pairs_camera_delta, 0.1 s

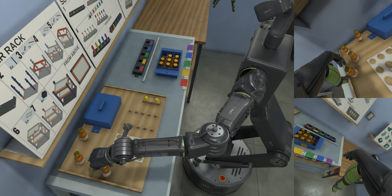R 461 -543 1291, 0 66 75, -88 -36 32, 96, tips 15 -12 123, 21 106 124, 4 106 125, -13 107 122, -28 104 102. L -173 266 878, 0 65 76, 97 17 -15, 37, tips 15 -21 124, 24 -73 125, 6 -73 126, -10 -40 66, -22 -39 60. Base. Camera 1778, 0 -66 -75

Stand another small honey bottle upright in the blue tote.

R: position x=+0 y=+0 z=+0 | L: position x=+1 y=+0 z=+0 thumb thumb_x=+0 thumb_y=+0 thumb_z=+0 index index_x=+0 index_y=+0 index_z=+0 ring ring_x=+0 ring_y=+0 ring_z=-1 little little_x=+0 little_y=+0 little_z=+0 | base forward=+0 left=+0 turn_left=+0.0
